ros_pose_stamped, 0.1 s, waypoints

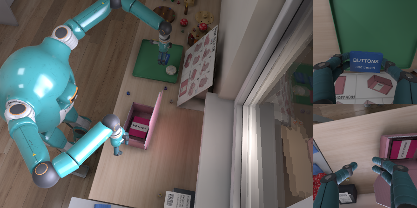R 487 -187 977, 13 0 -99, 3 100 1, 34, tips 0 -26 145, 12 25 147, -12 25 146. L 541 428 926, 2 1 -100, 3 100 1, 70, tips 0 46 145, 12 -40 146, -12 -41 146. Base. Camera 725 -656 2234, -10 50 -86, 97 24 3
right_pose: {position: {x: 0.4868, y: -0.1875, z: 0.9773}, orientation: {x: 0.017, y: 0.998, z: 0.002, w: 0.066}}
right_gripper: {position: 0.0345}
right_thumb: {thumb_x: 0.0000, thumb_y: -0.0263, thumb_z: 0.1454}
right_index: {index_x: 0.0115, index_y: 0.0253, index_z: 0.1467}
right_middle: {middle_x: -0.0115, middle_y: 0.0251, middle_z: 0.1464}
left_pose: {position: {x: 0.5409, y: 0.4279, z: 0.9257}, orientation: {x: 0.016, y: 1.000, z: 0.004, w: 0.012}}
left_gripper: {position: 0.0697}
left_thumb: {thumb_x: 0.0000, thumb_y: 0.0460, thumb_z: 0.1454}
left_index: {index_x: 0.0115, index_y: -0.0404, index_z: 0.1464}
left_middle: {middle_x: -0.0115, middle_y: -0.0410, middle_z: 0.1463}
base: {forward: 0.0000, left: 0.0000, turn_left: 0.000}

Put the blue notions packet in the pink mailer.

right_pose: {position: {x: 0.4867, y: -0.1869, z: 0.9763}, orientation: {x: 0.017, y: 0.997, z: 0.004, w: 0.072}}
right_gripper: {position: 0.0344}
right_thumb: {thumb_x: 0.0000, thumb_y: -0.0262, thumb_z: 0.1455}
right_index: {index_x: 0.0115, index_y: 0.0259, index_z: 0.1462}
right_middle: {middle_x: -0.0115, middle_y: 0.0255, middle_z: 0.1465}
left_pose: {position: {x: 0.5194, y: 0.3090, z: 0.9357}, orientation: {x: 0.022, y: 1.000, z: 0.001, w: 0.000}}
left_gripper: {position: 0.0550}
left_thumb: {thumb_x: 0.0000, thumb_y: 0.0345, thumb_z: 0.1445}
left_index: {index_x: 0.0115, index_y: -0.0309, index_z: 0.1453}
left_middle: {middle_x: -0.0115, middle_y: -0.0316, middle_z: 0.1452}
base: {forward: 0.0002, left: -0.0002, turn_left: 0.000}
